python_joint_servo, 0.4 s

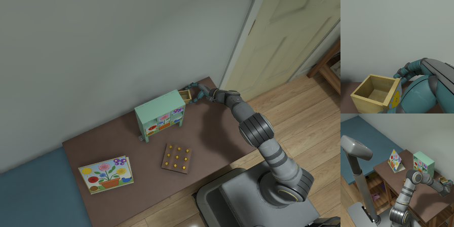R joints -28 48 -36 106 -49 -50 112, 599 98 36, 22 74 -64, 96 -28 0, 60, tips 12 3 104, 20 75 105, 5 76 105. Torso joints 492. Base. Camera 144 461 1098, 35 -20 -91, -46 -89 2
arm.servo_j([-0.491, 0.842, -0.634, 1.849, -0.858, -0.867, 1.959])
arm.gripper.move(0.060)
arm.move_thumb(0.012, 0.003, 0.104)
arm.move_index(0.020, 0.075, 0.105)
arm.move_middle(0.005, 0.076, 0.105)
torso.move(0.492)
base.move(0.000, 0.000, 0.000)

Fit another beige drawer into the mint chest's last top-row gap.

arm.servo_j([-0.494, 0.860, -0.623, 1.841, -0.833, -0.863, 1.944])
arm.gripper.move(0.047)
arm.move_thumb(0.012, 0.008, 0.104)
arm.move_index(0.020, 0.070, 0.105)
arm.move_middle(0.005, 0.067, 0.105)
